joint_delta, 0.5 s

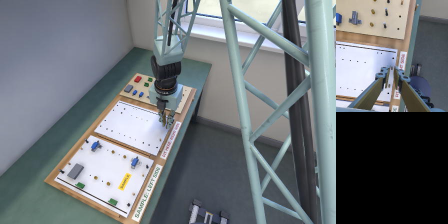R joints -43 36 124 0 19 43, 486 423 83, 0 0 -100, 0 -100 0, 15. Torso joints 126. Camera 51 239 750, 59 24 -78, 38 -93 0

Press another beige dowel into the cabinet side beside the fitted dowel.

R500500500500500500485
